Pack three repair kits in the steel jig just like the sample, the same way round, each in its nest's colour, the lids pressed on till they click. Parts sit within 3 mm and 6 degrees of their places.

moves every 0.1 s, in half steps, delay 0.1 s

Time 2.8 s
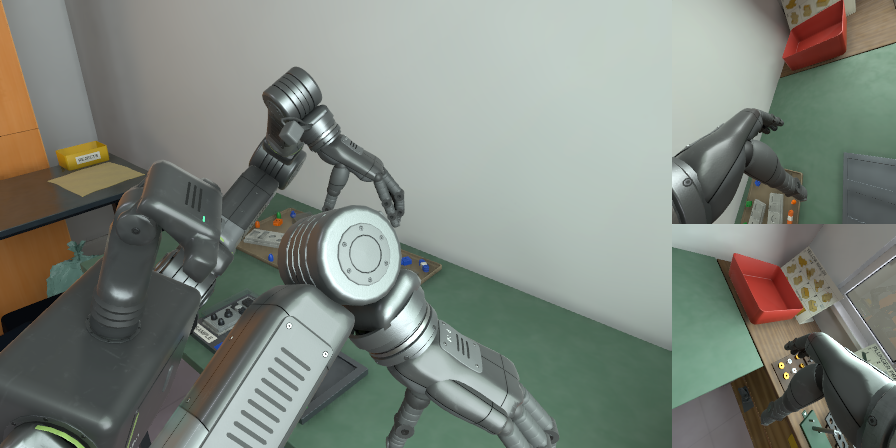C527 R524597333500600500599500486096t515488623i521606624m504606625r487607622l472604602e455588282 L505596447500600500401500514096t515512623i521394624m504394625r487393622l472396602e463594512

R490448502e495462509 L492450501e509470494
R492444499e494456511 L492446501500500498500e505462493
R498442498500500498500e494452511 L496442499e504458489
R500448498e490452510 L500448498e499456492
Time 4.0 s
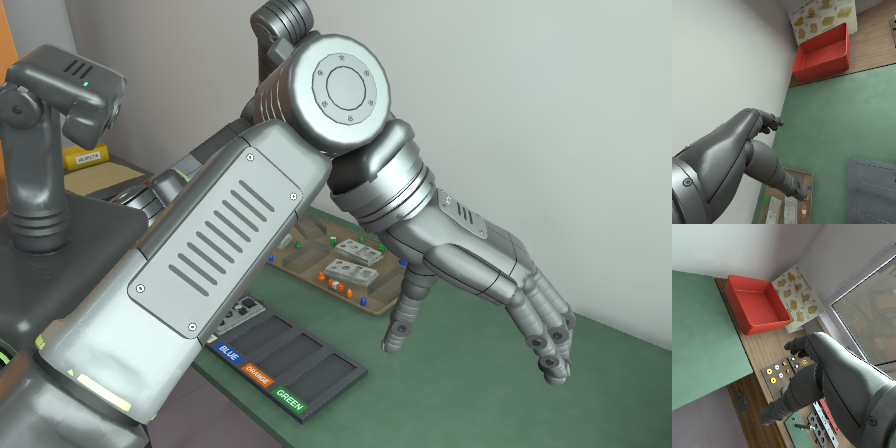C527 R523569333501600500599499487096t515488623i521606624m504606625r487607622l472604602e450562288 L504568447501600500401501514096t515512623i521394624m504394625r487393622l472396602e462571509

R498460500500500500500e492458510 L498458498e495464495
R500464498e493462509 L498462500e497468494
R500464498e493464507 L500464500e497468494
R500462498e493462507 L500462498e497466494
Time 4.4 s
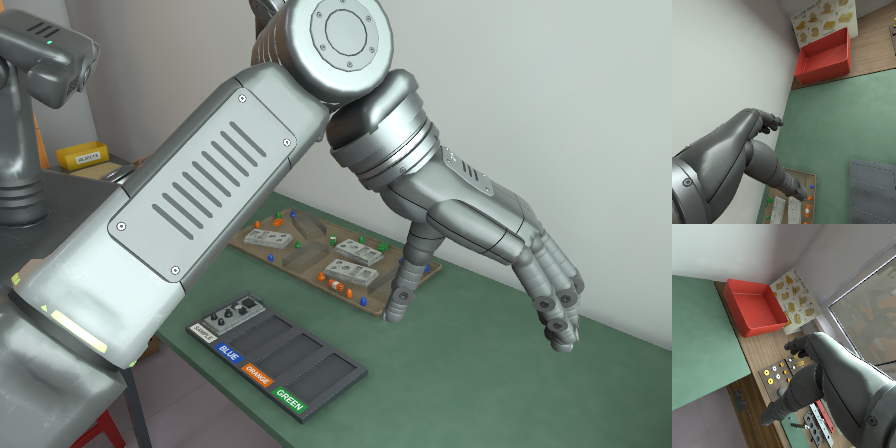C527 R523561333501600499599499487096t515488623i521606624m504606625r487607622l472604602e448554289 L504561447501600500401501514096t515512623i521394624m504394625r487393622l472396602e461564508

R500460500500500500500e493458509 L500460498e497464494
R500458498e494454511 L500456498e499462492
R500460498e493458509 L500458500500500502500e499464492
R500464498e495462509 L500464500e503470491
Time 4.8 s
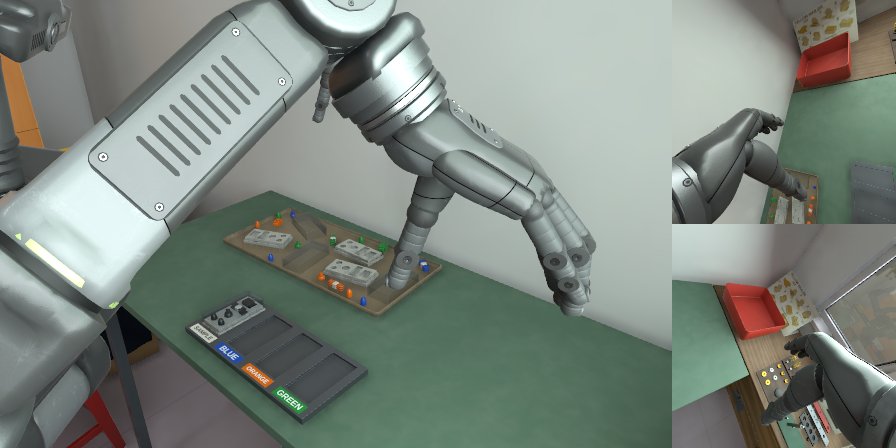C527 R523553333501600499599499487096t515488623i521606624m504606625r487607622l472604602e446545291 L504553447501600500401501514096t515512623i521394624m504394625r487393622l472396602e461557507

R502470500500500502500e497466507 L502468498e503476491
R502476500e497470505 L502476498e503480493
Le505492493
R498498498 L500498500
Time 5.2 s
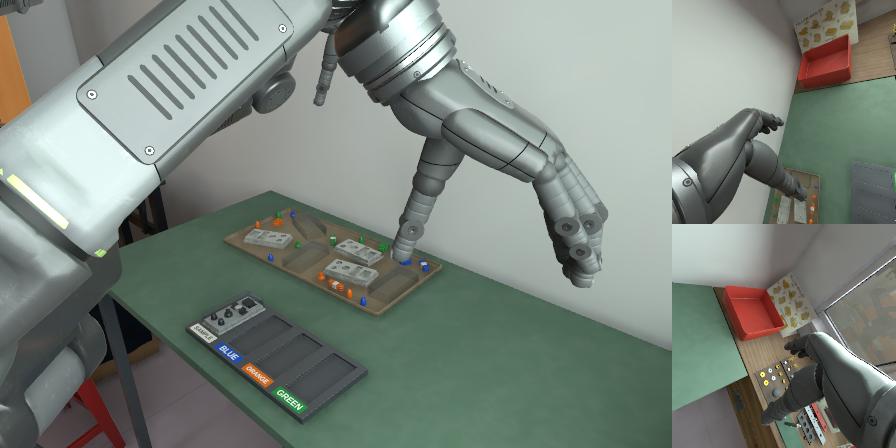C527 R524548333500600500599500487096t515488623i521606624m504606625r487607622l472604602e446538293 L505547446500600500401500514096t515512623i521394624m504394625r487393622l472396602e461552505

hold
hold
hold
L494494499
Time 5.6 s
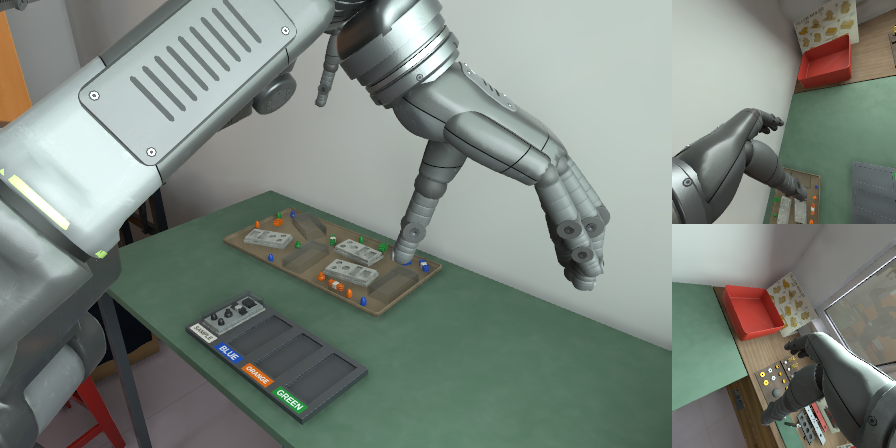C527 R524549333499600500599500487096t515488623i521606624m504606625r487607622l472604602e445538292 L505548447500600500401500514096t515512623i521394624m504394625r487393622l472396602e461552505

hold
Lr500503501
Li501500500m501500500r500525500l501510505
Li502500500m502500500r501555484l504540505
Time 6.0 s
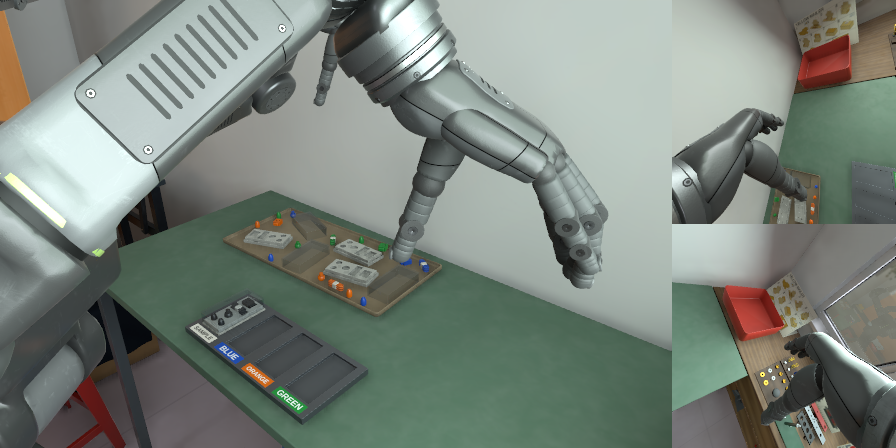C527 R524549333500600500599500487096t515488623i521606624m504606625r487607622l472604602e445538292 L505548447500600500401500514096t515512623i521394624m504394625r487396622l472396602e461552505

Li502500500r502558458l507562483
Lr502536447l506550456
Ll503522457
Ll500501478
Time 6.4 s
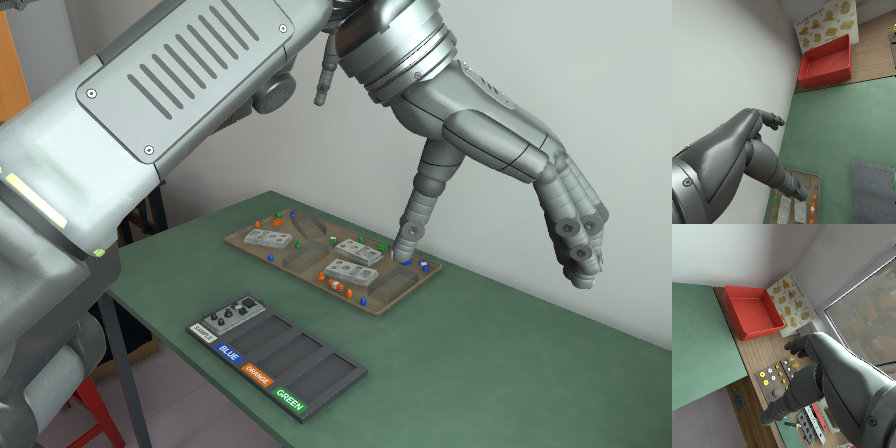C527 R524549333500600500599500487096t515488623i521606624m504606625r487607622l472604602e445538292 L505548447500600500401500514096t515512623i523394624m506394625r489460574l479462575e461552505

Lr500500496l501500494
L498500500t500497501i500506501m500503500l500500496
L497508509500496500500t500491501i500512501m500509500
L498522523502492500500t500488501i501514501m500512500e474500527
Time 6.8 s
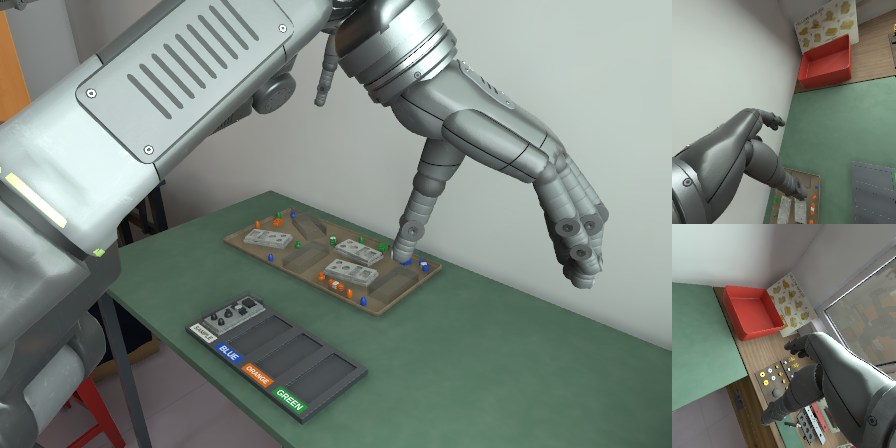C527 R524549333500600500599500487096t515488623i521606624m504606625r487607622l472604602e445538292 L505548447500600500401500513096t515511624i523399625m506396625r490460566l479461561e461552505

L498544547502486500500t500488500i501512500m500512500e450508551
L497566567500480500500t500490500i500504500m500511500e436524564
L496584584498474500500t500495500i500503500m500505500
L499592589500472500500t500497500i500501500m501500500
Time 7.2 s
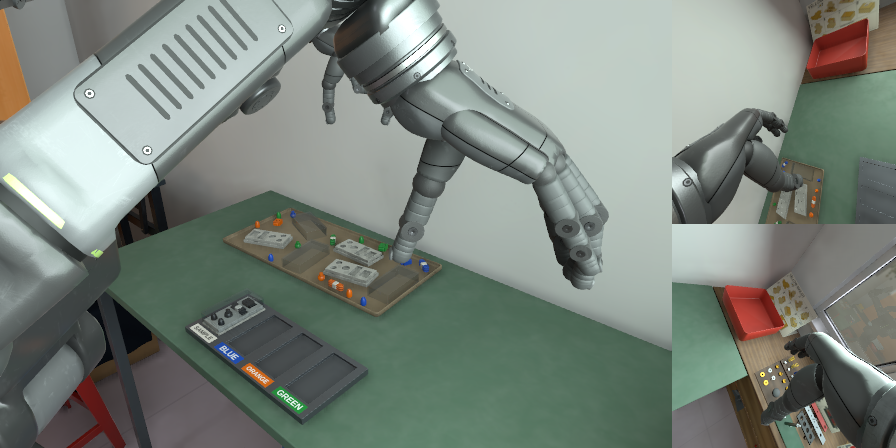C527 R524549333500600500599500487096t515488623i521606624m504606625r487607622l472604602e445537292 L505559457500600500400500502069t515496624i524412626m506411625r490460566l478461560e453554513

L500596593500470500500t500493500i500504500m500501500r500500499l501500499
L498596594500470498500t500499500i500501500m500502500r501500500
L498594594502472498500t500495500i500502500m500504500
L498594592502472498500t500502500i500499500m500501500r500500501
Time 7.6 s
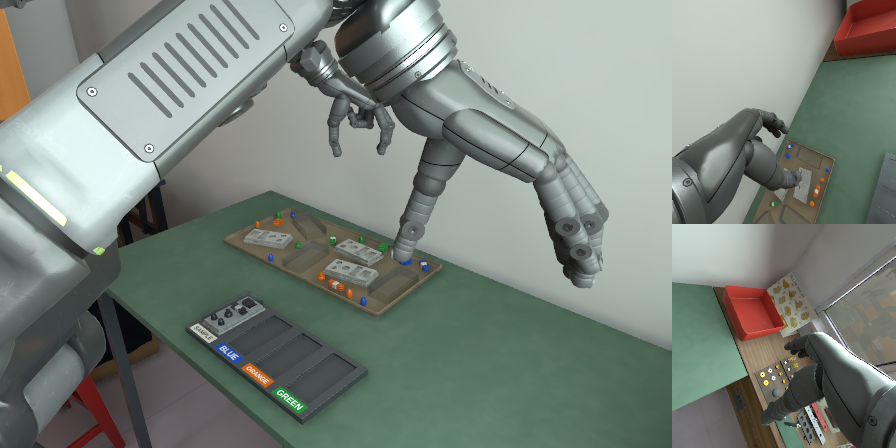C527 R524549333500600500599500487096t515488623i521606624m504606625r487607622l472604602e445537292 L505578476500600500402500482063t515491624i524414626m506413625r490460566l479461559e437564525

L498596592502470500500
L498596594500470500500
L498594594500470500500
L498594594502470498500
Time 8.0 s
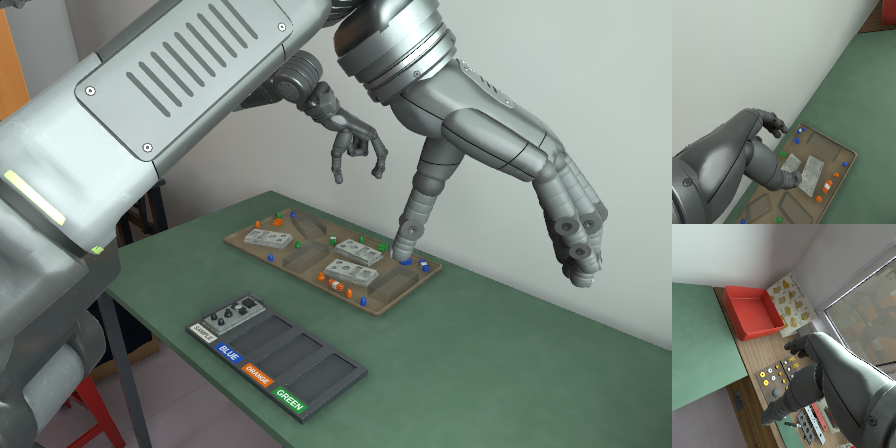C527 R524548333500600500599500487096t515488623i521606624m504606625r487607622l472604602e445537292 L505598495500600500407500462064t515493624i524414626m506413625r490460566l479461559e421567531

L498596592502470498500
L500594591502470498500
L500594591502470500500
L500596591502472500500
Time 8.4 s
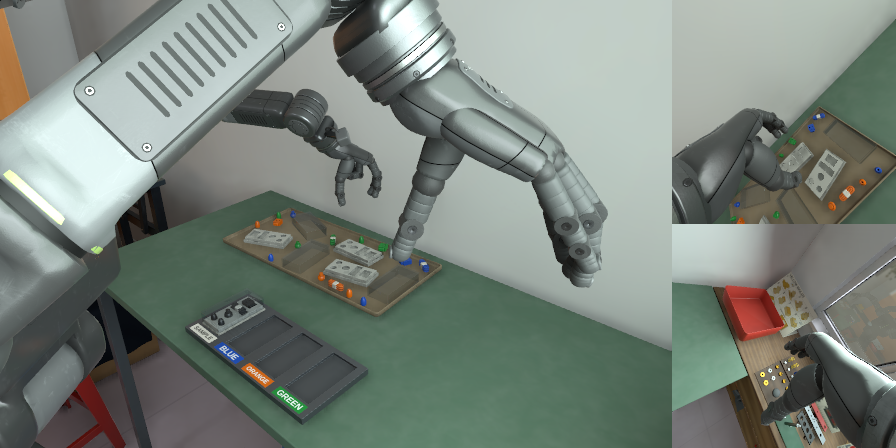C527 R524548333500600500599500487096t515488623i521606624m504606625r487607622l472604602e445537292 L506618514501600501417501444064t515493624i524413626m506413625r490460566l479461559e412567532

L499600587502472498500
L499600577502476498500
L499598553500482498500
L499588531500490500500
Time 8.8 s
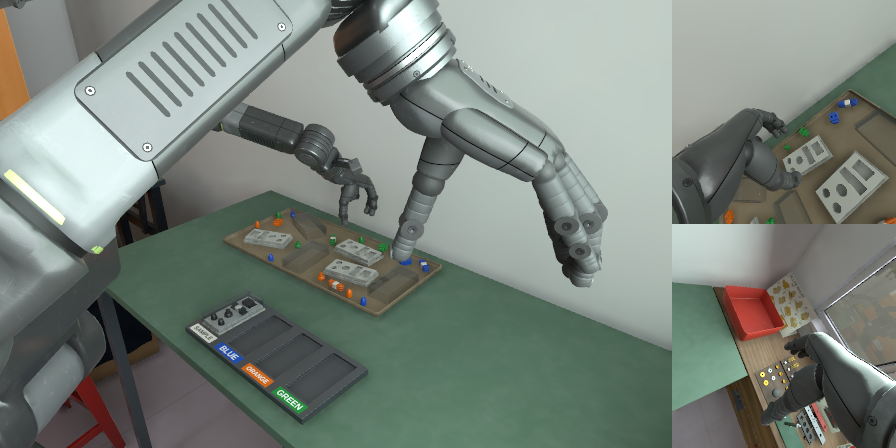C527 R524548333500600500599500487096t515488623i521606624m504606625r487607622l472604602e445537292 L506638531501600501428502430064t515493624i524413626m506413625r490460566l479461559e413568532

L500570510
L500548500
L498528498
L498514498
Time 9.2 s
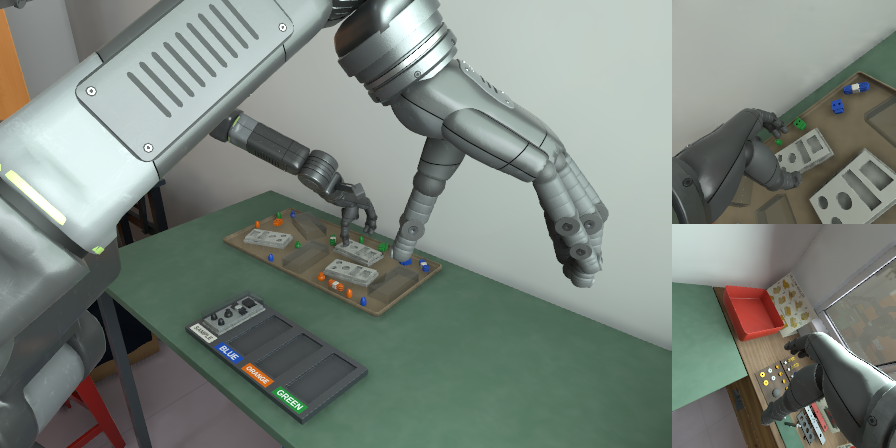C527 R524548333500600500599500487096t515488623i521606624m504606625r487607622l472604602e445537292 L506652534501600501431501428064t515493624i524413626m506413625r490460566l479461559e417570531

L498504498
hold
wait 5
L498494498
L497492496
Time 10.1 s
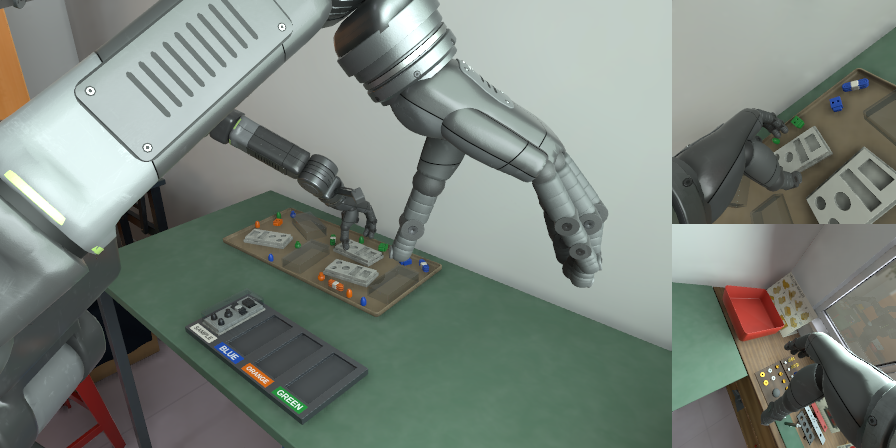C527 R524548333500600500599500487096t515488623i521606624m504606625r487607622l472604602e445537292 L506654534501600501430501428064t515493624i524413626m506413625r490460566l479461559e418571531

hold
hold
hold
L500504500
L500512502500498498500
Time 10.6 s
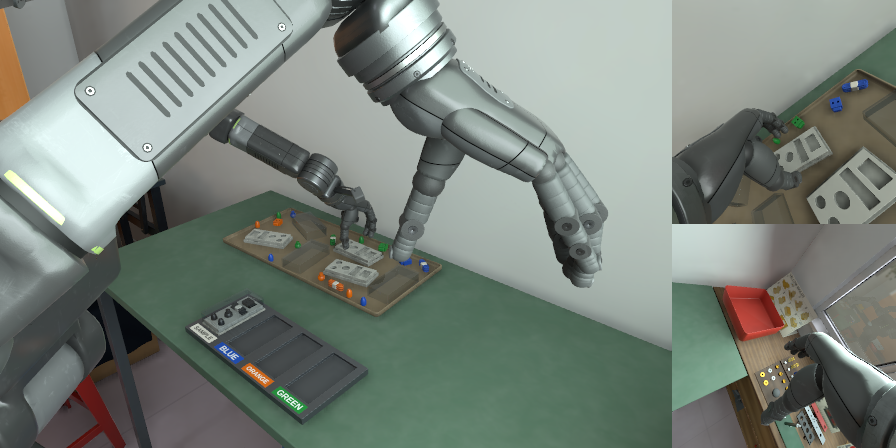C527 R524548333500600500599500487096t515488623i521606624m504606625r487607622l472604602e445537292 L506653534501600501430501428064t515493624i524413626m506413625r490460566l479461559e418571531

L500524502
L500528500
L500524498
L500514498
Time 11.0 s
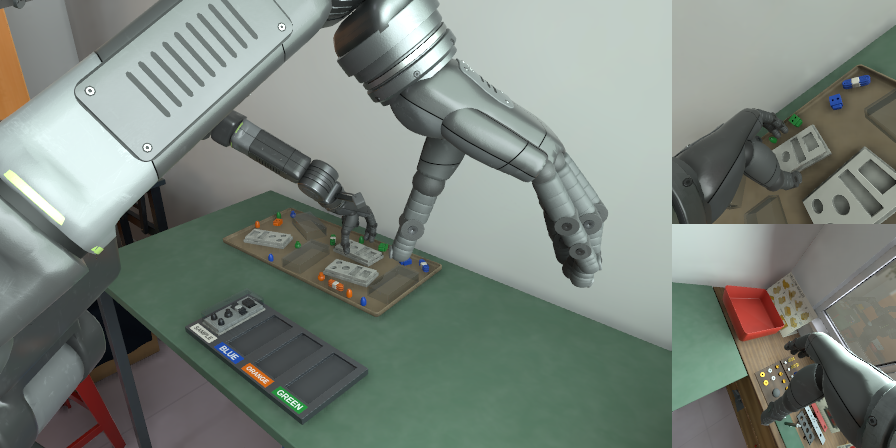C527 R524548333500600500599500487096t515488623i521606624m504606625r487607622l472604602e445537292 L506657534501600501431502427064t515493624i524413626m506413625r490460566l479461559e419572531

hold
hold
hold
Lt500494500i500505500m500506500
Lt500489500i500510500m500511500
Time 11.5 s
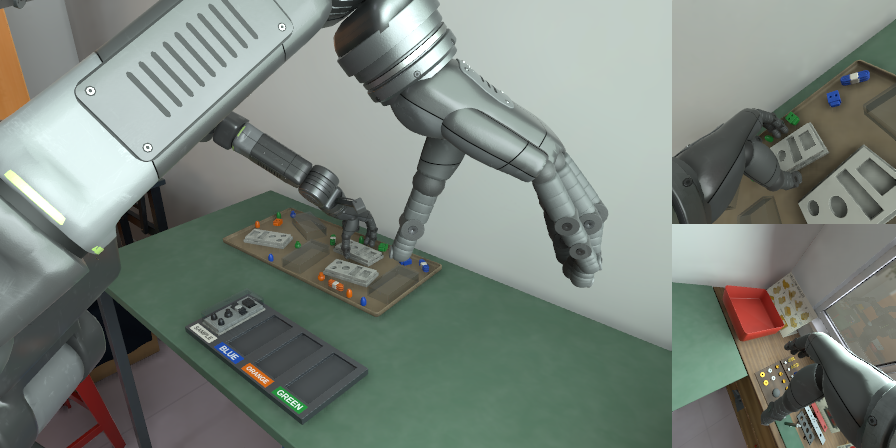C527 R524548333500600500599500487096t515488623i521606624m504606625r487607622l472604602e445537292 L506660534502600501431502428064t515493624i524413626m506413625r490460566l479461559e420573531

Lt500489500i500511500m500511500
Lt500496500i500501500m500501500r500500499
Lt500492499i499502499m500502499r500500497l500499498
Lt501486498i499504499m500505498l501500497
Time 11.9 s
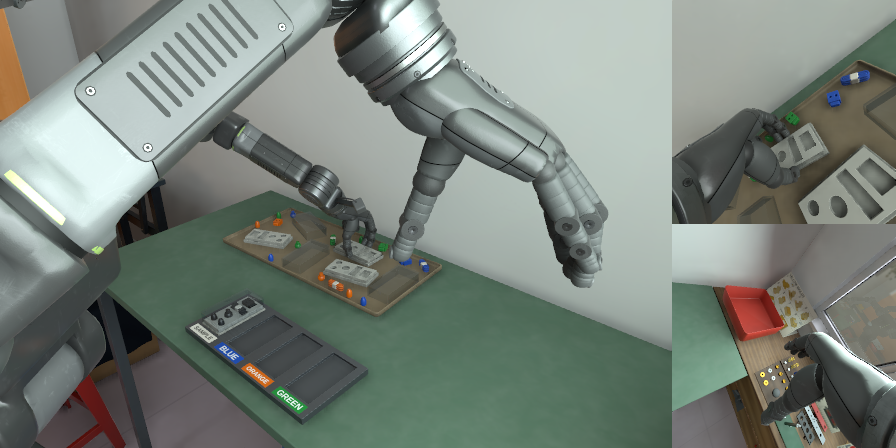C527 R524548333500600500599500487096t515488623i521606624m504606625r487607622l472604602e445537292 L506660534502600501431502428048t515485625i524422626m506422626r490460566l479461559e420573531

L498490498i499506499m500507498r500500497l501500497
L498476498t501486498i500508499m500509498r500500497l501500497
L497452494500506500500r500500497
L496424487500516500500t501486498r500500497l500500498
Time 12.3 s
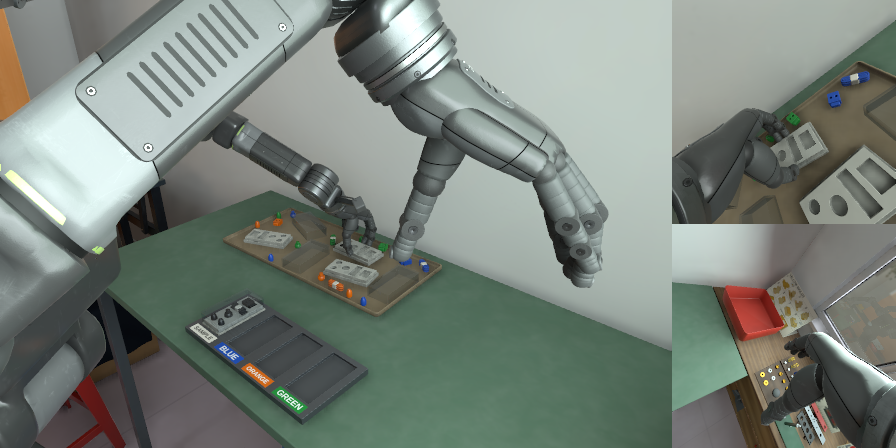C527 R524548333500600500599500487096t515488623i521606624m504606625r487607622l472604602e445537292 L506658534501600501431502428044t515482624i523422625m506423625r490460562l479461556e420572531

L493424471500534500500t499508501i500498501m500497502r500500502l500500502
L490448455500554500500r500500504
L492480465498544500500
L497494484r500500502l500500502e488500502
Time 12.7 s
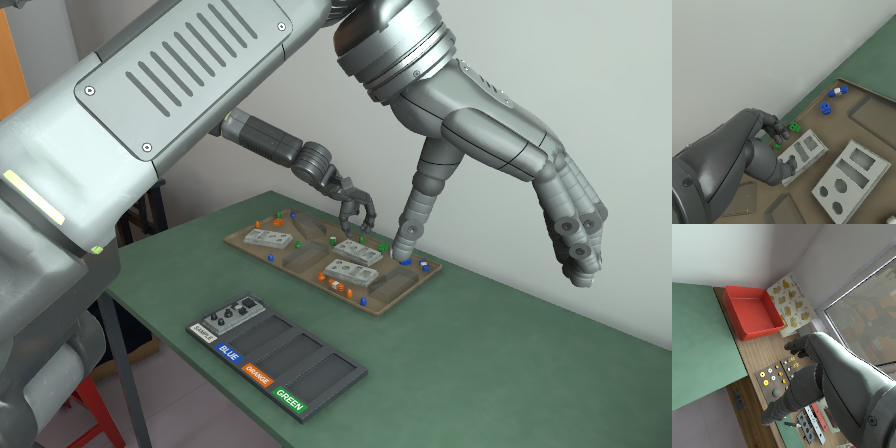C527 R524548333500600500599500487096t515488623i521606624m504606625r487607622l472604602e445537292 L505646529502600501417502444036t515477624i523426625m506427625r490460563l479461556e412567532

Lr500500502e496504503
L500498498l500500502
hold
R497500496
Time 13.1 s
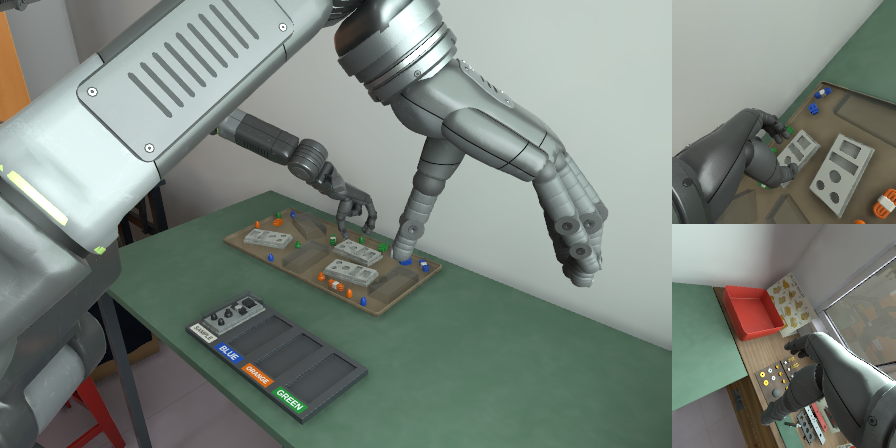C527 R524548333500600499599500487096t515488623i521606624m504606625r487607622l472604602e445538292 L505645527502600500412501452040t515480624i523426625m506426625r490460566l479461558e411567532

R498496498 L498496498
R498496498
hold
hold
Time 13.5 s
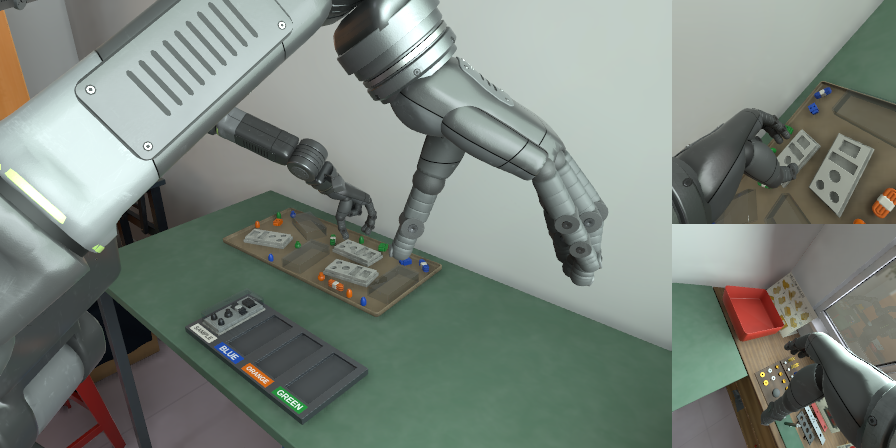C527 R524548333500600500599500487096t515488623i521606624m504606625r487607622l472604602e445537293 L505645527501600500412501452040t515480624i523426625m506426625r490460566l479461559e411567532

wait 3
L500486498
L500474498
L498454498
L498442498
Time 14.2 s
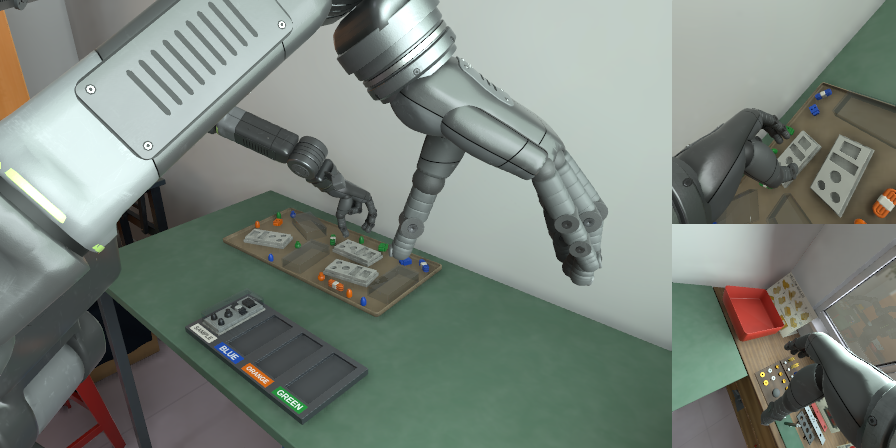C527 R524548333500600500599500487096t515488623i521606624m504606625r487607622l472604602e445537292 L505643527502600500412501452040t515480624i523426625m506426625r490460566l479461559e410567533

L498444500
L498462498
L498480498
hold
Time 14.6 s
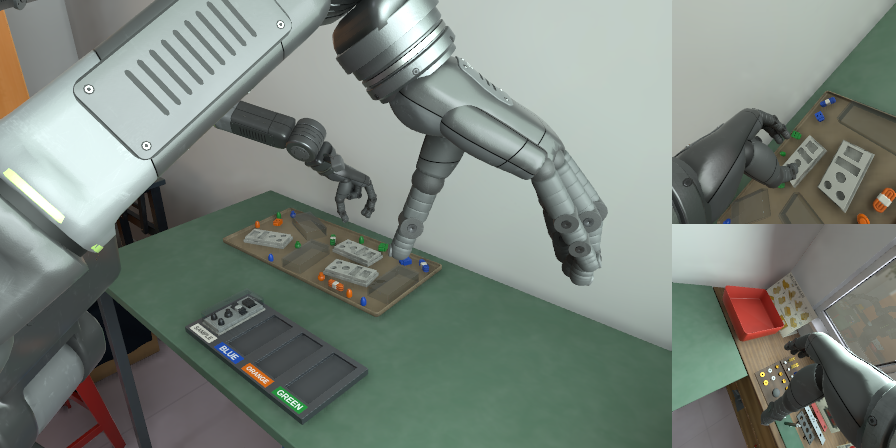C527 R524548333500600500599500487096t515488623i521606624m504606625r487607622l472604602e445537292 L505633527502600500412501452040t515481624i523426625m506426625r490460566l479461559e407565533

hold
hold
L500496498
L501496494
L504494487502502500500
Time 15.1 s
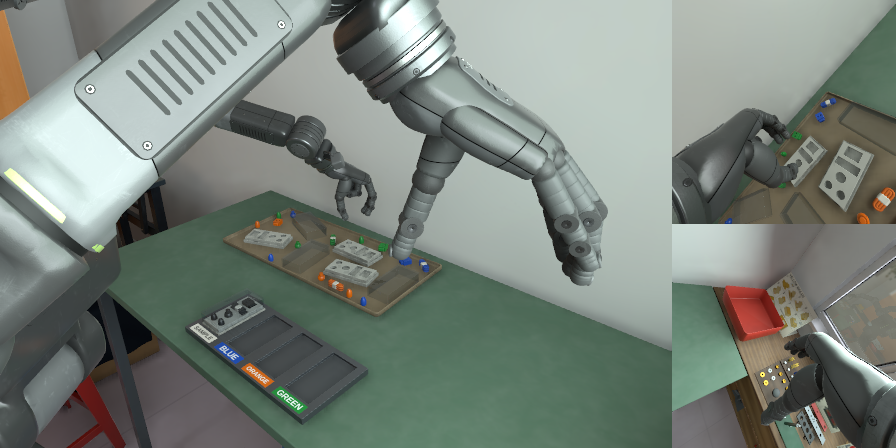C527 R524548333500600500599500487096t515488623i521606624m504606625r487607622l472604602e445537293 L505633527501600500413501452040t515481624i523426625m506426625r490460566l479461559e407565533

L507494481502504500500
L512492474502506502500
L514492465504508501500
L515490457504510501500
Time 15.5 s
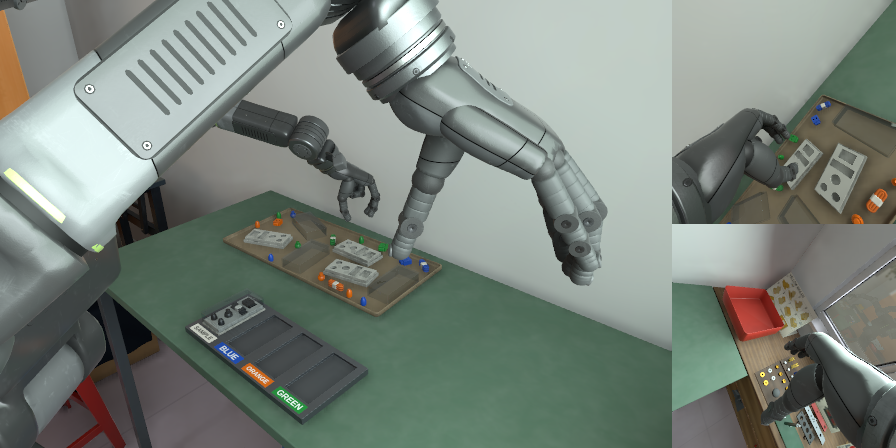C527 R524548333500600500599500487096t515488623i521606624m504606625r487607622l472604602e445537293 L507632523501600501411501454040t515481624i523426625m506426625r490460566l479461559e409566533

L515490449504510501500
L516490442504510501500
L516492438504512501500
L515492434502512502500
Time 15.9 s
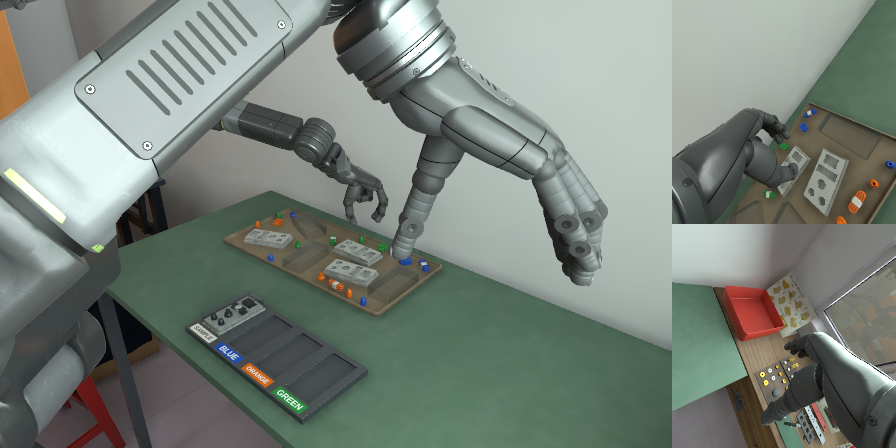C527 R524548333500600500599500487096t515488623i521606624m504606625r487607622l472604602e445537293 L510630513500600504408502461040t515481624i523426625m506426625r490460566l479461559e414568532

L512492431500510500500e533516492
L506494432500510500500
Re500500500 L501496435500508500500e523542492
L497496438498506498500e519554491
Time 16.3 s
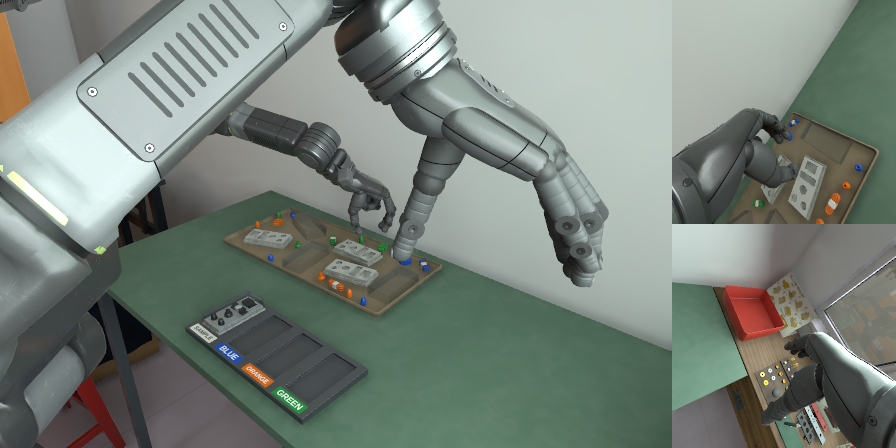C527 R524548333500600500599500487096t515488623i521606624m504606625r487607622l472604602e446538293 L513630500500600505405502468040t515481624i523426625m506426625r490460566l479461559e421571531

L491498439e514566489
L485494438493500497500e506572489
L477502449492496499500e500578488
L475498472494492499500e492564489
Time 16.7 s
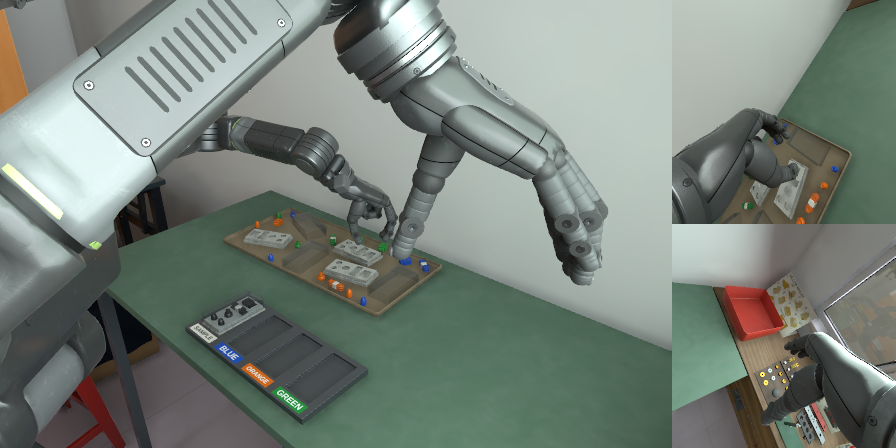C527 R524548333500600499599500487096t515488623i521606624m504606625r487607622l472604602e445537293 L511630489501600502405502469040t515481624i523426625m506426625r490460566l479461559e424580529

L475494486496490499500e486556490
L469496497496488499500e478554490
L465498508496484499500e470552491
L461498519496482501500e466548492
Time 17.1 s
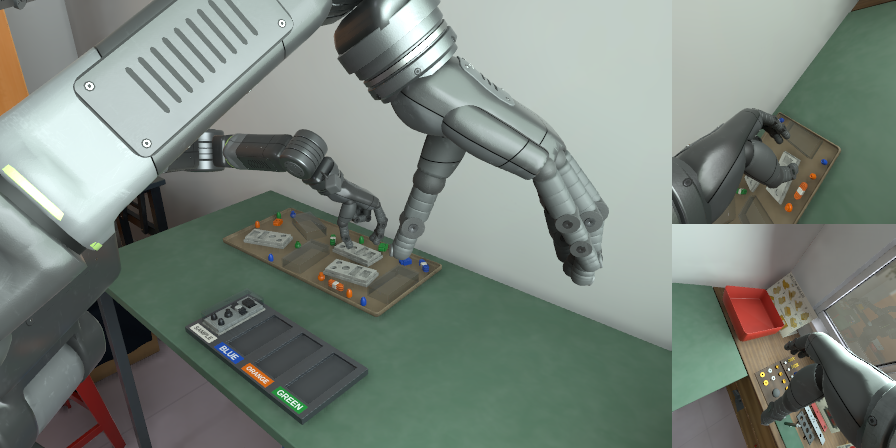C527 R524548333500600500599500487096t515488623i521606624m504606625r487607622l472604602e445537293 L506629487502600499407501462040t515481624i523426625m506426625r490460566l479461559e421592527

L458498530496480501500e462544490
L456498536498478500500e458538491
L454498540500476502500e454532494
L452498541502476502500
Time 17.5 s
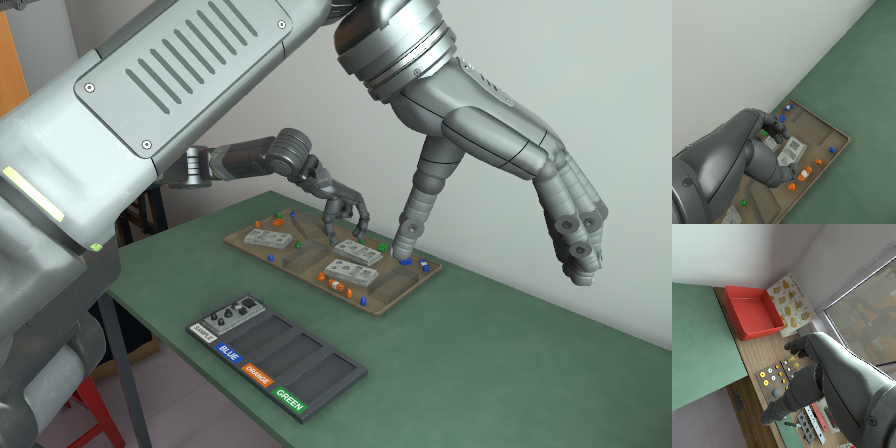C527 R524548333500600500599500487096t515488623i521606624m504606625r487607622l472604602e445537293 L498630494502600496414500449040t515481624i523426625m506426625r490460566l479461559e413602525

L455496542502478502500
L454496540503480504500
L458496540503482504500
L461496535505482503500e469506497
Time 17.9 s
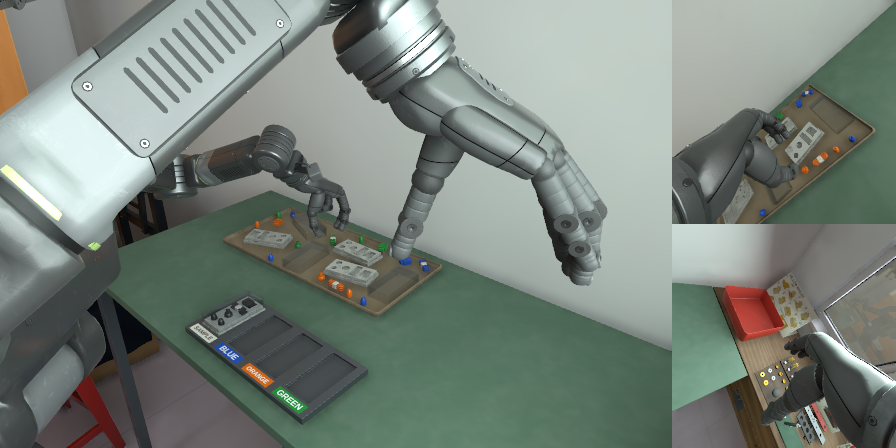C527 R524548333500600500599500487096t515488623i521606624m504606625r487607622l472604602e445537293 L489629502501600498423499436040t515481624i523426625m506426625r490460566l479461559e404607524

L466496528504484501500e471500499
L473494521502488502500e478498500
L480496516502492502500e486500498
L489498508e496500499
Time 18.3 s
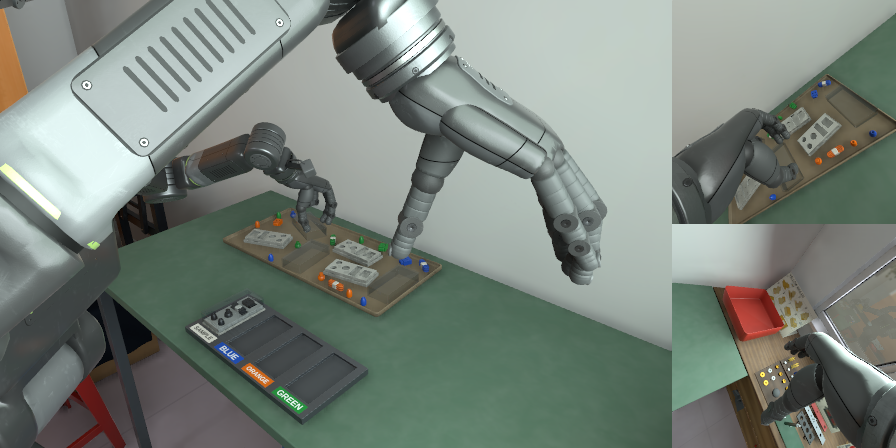C527 R524548333500600500599500487096t515488623i521606624m504606625r487607622l472604602e445537293 L482629508500600499430500429040t515481624i523426625m506426625r490460566l479461559e398608523

Le498500500
hold
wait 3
L498498500t500501500i500499500m500499500
L491500508500498500500t500507500i500494500m500494500
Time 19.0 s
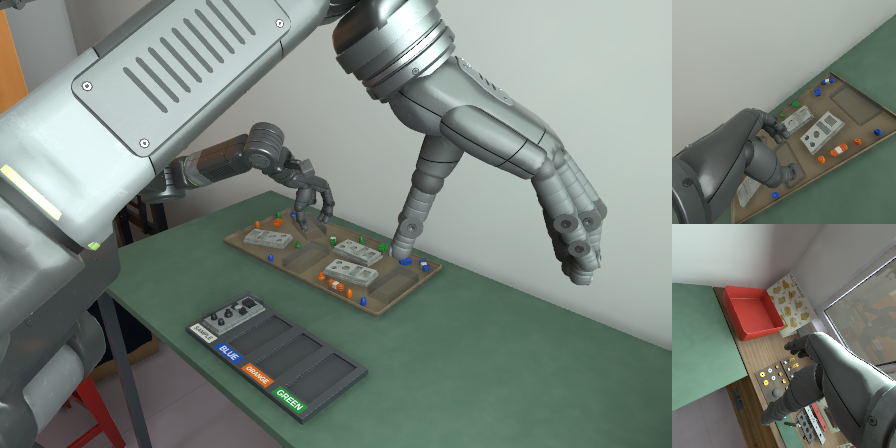C527 R524548333500600500599500487096t515488623i521606624m504606625r487607622l472604602e445537293 L482629509500600500430500428040t515481624i523426625m506426625r490460566l479461559e397608523

L481504521500494500500t500512500i500488500m500488500
L465508545500488500500t500511500
L448516566500482500500
L434522587502478500500m500498500
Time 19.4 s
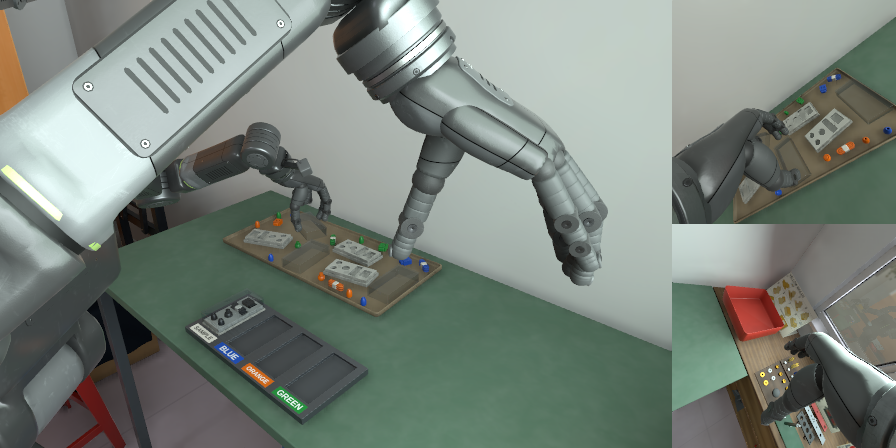C527 R524548333500600500599500487096t515488623i521606624m504606625r487607622l472604602e445537293 L478630514500600500433500426060t515491624i523415625m506415625r490460566l479461559e392610521

L425524596502474500500e419522463
L422524601502472500500
L420526603502472500500
L422530601502474500500
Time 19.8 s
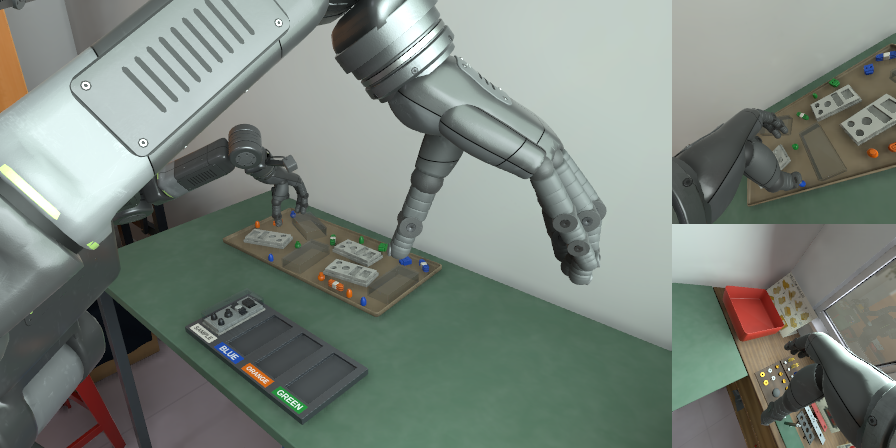C527 R524548333500600500599500487096t515488623i521606624m504606625r487607622l472604602e445537293 L464635533501600500447500415065t515493624i523414625m506414625r490460566l479461559e377616513

L427536594504476499500
L446548572504480499500e465508474
L463560547502486500500
L483558521
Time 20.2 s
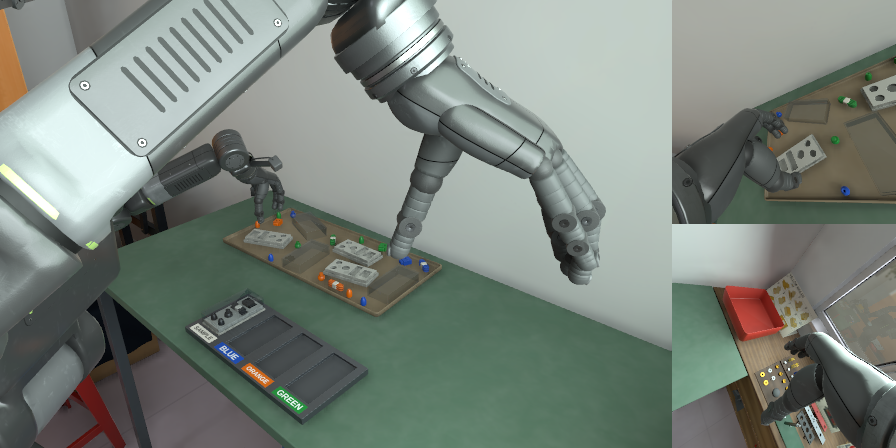C527 R524548333500600500599500487096t515488623i521606624m504606625r487607622l472604602e445537292 L450643551501600501461501408065t515493624i523414625m506414625r490460566l479461559e367618506

L495546505
L502528498
L502516498
hold
